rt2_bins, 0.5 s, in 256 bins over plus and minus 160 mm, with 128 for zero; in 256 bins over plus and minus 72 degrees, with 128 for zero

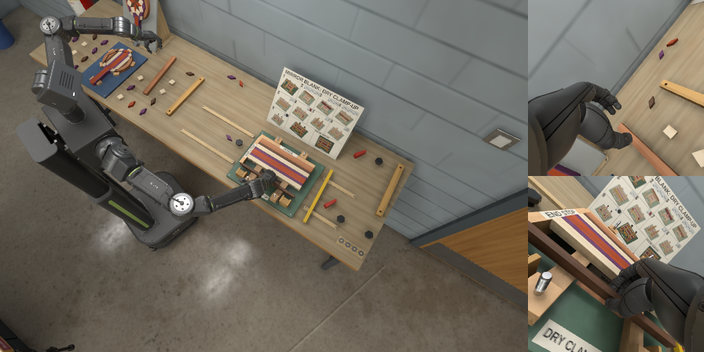R 522 -570 56, 11 3 -99, 96 24 12, 7, tips 13 30 104, 20 49 105, 4 50 104, -9 36 47, -18 35 43. L 522 287 231, 0 0 -100, -100 0 0, 40, tips 13 -13 104, 20 -66 105, 5 -65 105, -9 -34 55, -18 -33 50. Base. Camera 158 -965 1355, 26 30 -92, 75 -66 0

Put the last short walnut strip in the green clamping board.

0 128 129 127 128 128 128 217 126 111 134 129 137 130 128 136 131 128 128 128 128 128 128 128 128 128 128 128 128 130 128 128 128 128 128 128 128 128 128 128 128 128 128 128 128 128 128 128
